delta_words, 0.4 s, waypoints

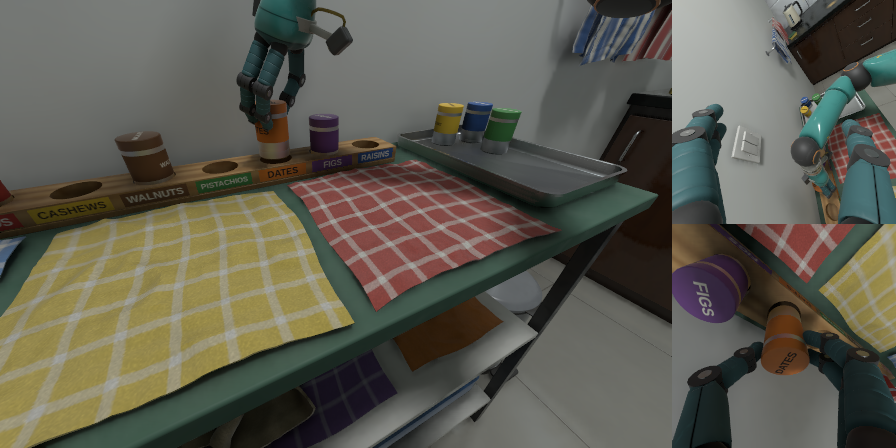R -93 76 410, -32 94 13, -37 0 -93, 40, tips 0 -29 145, 12 28 146, -12 29 147. L -18 -323 310, 67 43 61, 27 62 -74, 126, tips 0 75 145, 12 -74 147, -12 -74 147. Base. Head -26 34. Camera 176, 0 55 83, 100 0 0

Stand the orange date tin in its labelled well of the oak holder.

R down 8 near 1 close 14t500516495i500487497m500486497 L right 0 B500500500
